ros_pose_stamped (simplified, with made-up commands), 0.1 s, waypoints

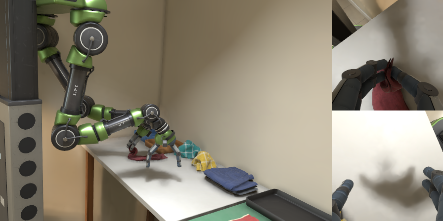R 360 -370 893, 1 0 -100, -77 64 -1, 118, tips 0 -68 146, 12 68 147, -12 67 147. L 433 -47 867, -32 45 -84, 85 52 -5, 2, tips 0 11 146, 12 -8 148, -12 -8 148. Base. Camera -501 -1237 1376, 69 70 -20, 72 -69 6
right_pose: {position: {x: 0.3601, y: -0.3702, z: 0.8930}, orientation: {x: -0.425, y: 0.905, z: -0.003, w: 0.002}}
right_gripper: {position: 0.1184}
right_thumb: {thumb_x: 0.0000, thumb_y: -0.0683, thumb_z: 0.1457}
right_index: {index_x: 0.0115, index_y: 0.0677, index_z: 0.1467}
right_middle: {middle_x: -0.0115, middle_y: 0.0666, middle_z: 0.1468}
left_pose: {position: {x: 0.4327, y: -0.0474, z: 0.8668}, orientation: {x: -0.476, y: -0.832, z: -0.119, w: 0.261}}
left_gripper: {position: 0.0024}
left_thumb: {thumb_x: 0.0000, thumb_y: 0.0112, thumb_z: 0.1461}
left_index: {index_x: 0.0115, index_y: -0.0083, index_z: 0.1477}
left_middle: {middle_x: -0.0115, middle_y: -0.0082, middle_z: 0.1476}
base: {forward: 0.0000, left: 0.0000, turn_left: 0.000}

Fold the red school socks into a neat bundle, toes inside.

right_pose: {position: {x: 0.3598, y: -0.3703, z: 0.8928}, orientation: {x: -0.432, y: 0.902, z: 0.001, w: 0.001}}
right_gripper: {position: 0.1183}
right_thumb: {thumb_x: 0.0000, thumb_y: -0.0684, thumb_z: 0.1450}
right_index: {index_x: 0.0115, index_y: 0.0670, index_z: 0.1464}
right_middle: {middle_x: -0.0115, middle_y: 0.0670, middle_z: 0.1467}
left_pose: {position: {x: 0.4365, y: -0.0500, z: 0.8584}, orientation: {x: -0.476, y: -0.831, z: -0.120, w: 0.261}}
left_gripper: {position: 0.0000}
left_thumb: {thumb_x: 0.0000, thumb_y: -0.0030, thumb_z: 0.1397}
left_index: {index_x: 0.0115, index_y: 0.0031, index_z: 0.1428}
left_middle: {middle_x: -0.0115, middle_y: 0.0033, middle_z: 0.1428}
base: {forward: -0.0001, left: 0.0006, turn_left: 0.001}
